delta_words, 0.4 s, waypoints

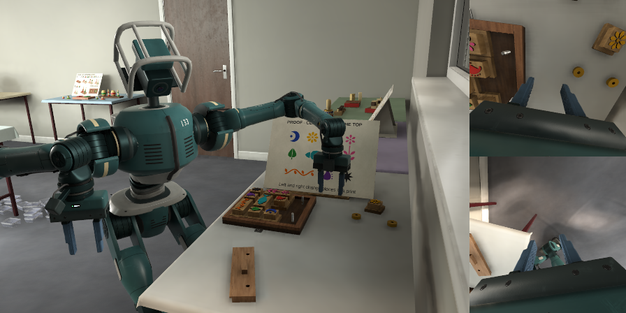R -339 412 745, -1 100 0, -99 -1 -12, 46. L 297 483 1191, -1 100 -1, 87 1 -49, 54. Base. Camera 580, -1 29 96, 100 4 0

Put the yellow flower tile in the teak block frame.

R right 0 tipaway 0 L right 147 down 14 away 29 cw 6 B500500500
